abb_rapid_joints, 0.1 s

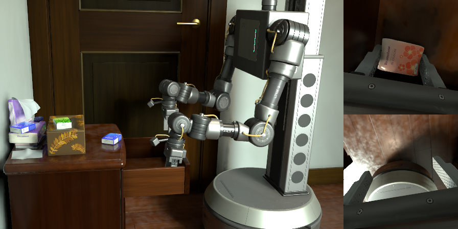R joints 13 -5 -23 99 1 -113 22, 455 -98 520, 0 0 -100, 0 -100 0, 110. L joints 13 5 -3 91 4 -94 -3, 529 306 475, 17 9 -98, 0 -100 -9, 65. Torso joints 511. Camera 801 1627 1092, -20 -94 -27, -98 20 3
T_ROB_R: MoveAbsJ [12.9,-5.1,-22.7,99.0,0.9,-112.9,22.4], vmax, fine, tool0;
T_ROB_R: g_MoveTo 110.0;
T_ROB_L: MoveAbsJ [13.1,5.3,-2.7,90.8,4.2,-93.8,-2.7], vmax, fine, tool0;
T_ROB_L: g_MoveTo 65.4;
Set_torso [511.0];

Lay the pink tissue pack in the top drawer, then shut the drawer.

T_ROB_L: MoveAbsJ [12.8,5.3,-2.9,90.5,4.3,-93.1,-2.6], vmax, fine, tool0;
T_ROB_L: g_MoveTo 65.0;
